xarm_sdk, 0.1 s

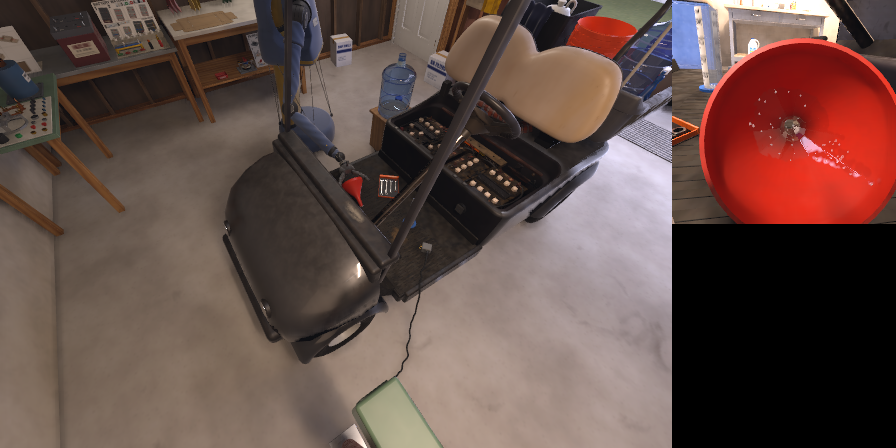R 583 -958 377, 51 -85 -14, -86 -52 0, 152, tips 0 -109 165, 15 107 168, -15 106 168. Base. Camera 683 -2354 1822, -10 58 -81, 99 16 0
arm.set_servo_cartesian([582.7, -958.3, 377.1, -178.3, -81.9, -60.5])
arm.set_gripper_position(850)
arm.move_thumb(0.0, -109.2, 165.5)
arm.move_index(15.2, 106.6, 167.9)
arm.move_middle(-15.2, 106.3, 167.9)
base.move(0.0, 0.0, 0.0)

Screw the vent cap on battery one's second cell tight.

arm.set_servo_cartesian([581.6, -956.4, 377.5, -178.3, -81.9, -60.5])
arm.move_thumb(0.0, -109.2, 165.9)
arm.move_index(15.2, 106.2, 167.9)
arm.move_middle(-15.2, 106.9, 167.6)
